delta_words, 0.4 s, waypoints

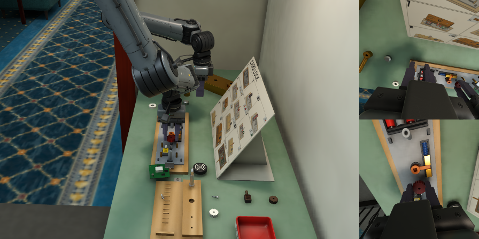R -14 794 1115, 0 100 0, 100 0 -2, 30. L 95 717 1314, 0 100 0, -2 0 -100, 23. Base. Camera 849, 1 54 84, 100 -2 0

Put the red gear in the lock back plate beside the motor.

R right 1 down 9 tipaway 0 close 3 L right 0 B500500500
